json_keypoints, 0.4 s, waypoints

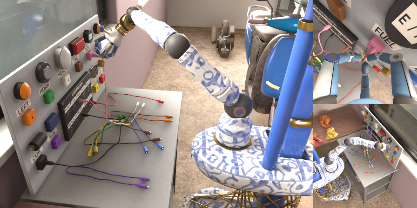R 692 -210 274, 64 26 -72, 31 -95 -7, 14, tips 0 -15 133, 13 7 132, -13 8 132. Base. Camera 264 972 742, 11 -85 -51, -99 -13 1
{"arm": {"points": [615.0, -240.6, 361.3, 686.5, -193.3, 275.5, 697.0, -225.9, 273.2], "thumb": [0.0, -15.4, 132.6], "index": [12.7, 7.1, 132.0], "middle": [-13.2, 8.2, 132.4]}, "base": [0.0, 0.0, 0.000]}

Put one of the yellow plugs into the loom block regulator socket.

{"arm": {"points": [564.3, -236.9, 383.8, 635.2, -195.5, 294.5, 643.7, -229.3, 292.4], "thumb": [0.0, -15.3, 132.4], "index": [12.8, 7.5, 131.9], "middle": [-13.1, 8.2, 132.5]}, "base": [0.2, 0.0, 0.000]}
